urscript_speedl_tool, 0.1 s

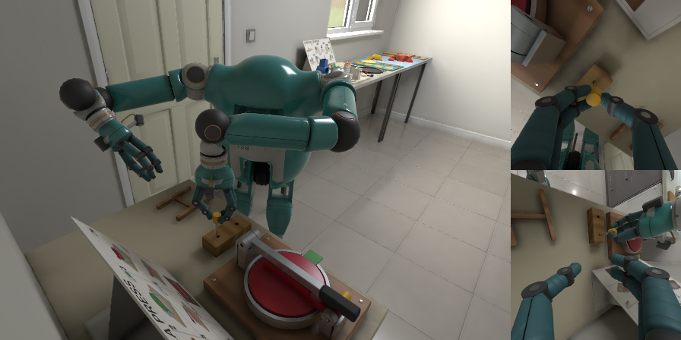R -244 382 608, 64 74 -20, 56 -63 -54, 41, tips 0 -30 146, 12 29 147, -12 28 146. L -81 471 565, 0 100 -1, -100 0 6, 9, tips 0 13 144, 12 -14 146, -12 -12 146. Base. Camera 579, 2 51 86, 100 -4 0

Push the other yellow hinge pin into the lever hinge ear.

speedl(in_tool([0.000, 0.000, 0.000, 0.00, 0.00, 0.00]), a=5) # right
rq_move(171) # right
set_thumb([0.000, 0.000, 0.000]) # right
set_index([0.000, 0.000, 0.000]) # right
set_middle([0.000, 0.000, 0.000]) # right
speedl(in_tool([-0.007, -0.058, -0.066, -0.48, 0.17, 0.00]), a=5) # left
rq_move(255) # left
set_thumb([0.000, 0.000, 0.000]) # left
set_index([0.000, 0.000, 0.000]) # left
set_middle([0.000, 0.000, 0.000]) # left
set_base([0.000, 0.000, 0.00])
